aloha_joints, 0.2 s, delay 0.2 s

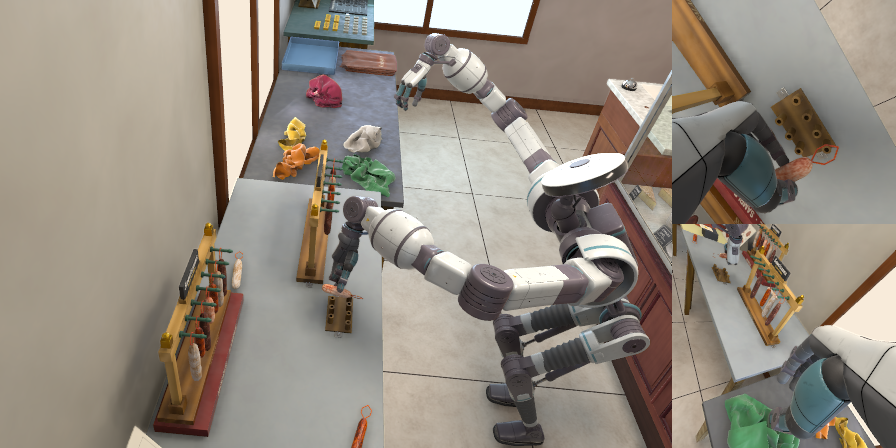R joints -23 103 95 78 112 -95 -30, 655 -604 344, 1 0 -100, 77 64 0, 37, tips 22 29 153, 30 87 155, 6 86 154. L joints 143 33 -102 80 78 -93 -40, 882 273 131, 15 84 -51, -27 53 80, 11, tips 21 -34 153, 24 -76 155, 9 -56 79. Torso joints 278. Base. Camera 913 1463 1332, 0 -78 -62, -100 -6 8
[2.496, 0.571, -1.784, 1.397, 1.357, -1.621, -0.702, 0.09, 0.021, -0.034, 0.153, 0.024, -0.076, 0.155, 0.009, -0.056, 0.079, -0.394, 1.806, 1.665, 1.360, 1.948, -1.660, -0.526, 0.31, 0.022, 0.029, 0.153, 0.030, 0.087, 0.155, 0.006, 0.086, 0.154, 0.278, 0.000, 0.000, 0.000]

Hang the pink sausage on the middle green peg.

[2.513, 0.505, -1.846, 1.424, 1.310, -1.677, -0.890, 0.00, 0.022, -0.044, 0.151, 0.026, -0.067, 0.153, 0.009, -0.056, 0.078, -0.394, 1.805, 1.665, 1.361, 1.948, -1.660, -0.526, 0.31, 0.022, 0.029, 0.153, 0.030, 0.087, 0.155, 0.006, 0.086, 0.154, 0.278, 0.000, 0.000, 0.000]
